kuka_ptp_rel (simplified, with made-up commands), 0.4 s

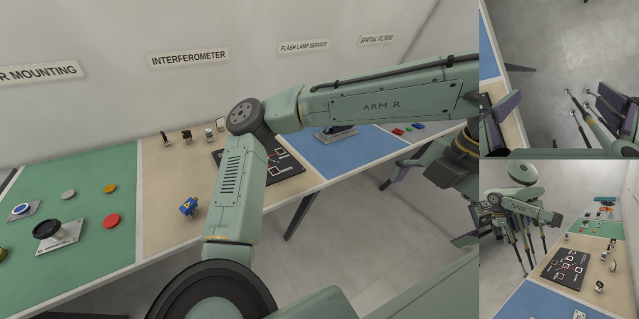R joints 24 104 56 112 -110 -103 136, 252 -421 211, -9 -22 -97, -98 19 5, 120. Torso joints 613. Base. Camera 232 -28 493, 67 -25 -70, -35 -94 0

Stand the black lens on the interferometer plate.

PTP_REL {A1 0.05, A2 0.07, A3 -0.03, A4 0.03, A5 -0.03, A6 -0.01, A7 -0.09}
SET_base({forward 39.8, left -69.6, turn_left 1.68})
